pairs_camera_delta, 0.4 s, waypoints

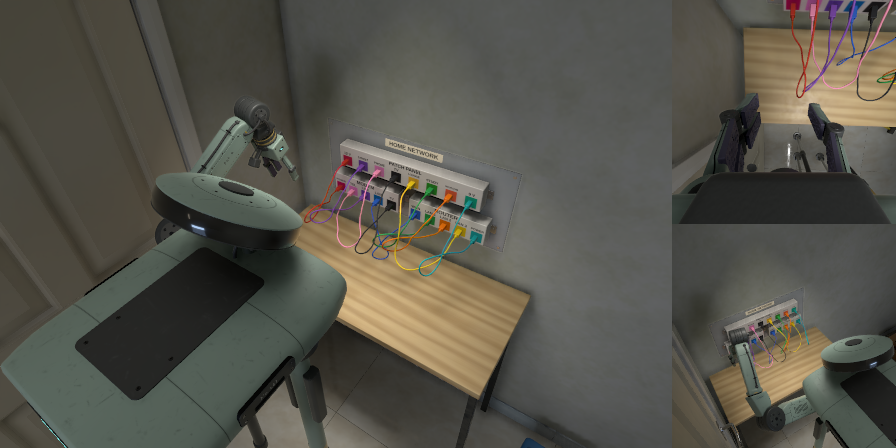R -155 -156 1332, 25 53 81, 82 33 -47, 63. Base. Camera 1123, -6 -76 -65

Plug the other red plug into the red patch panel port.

position x=-60 y=+16 z=-28 rotation rx=+4.1 ry=+2.1 rz=-2.8 grip=+7 | base forward=+0 left=+0 turn_left=+0.0
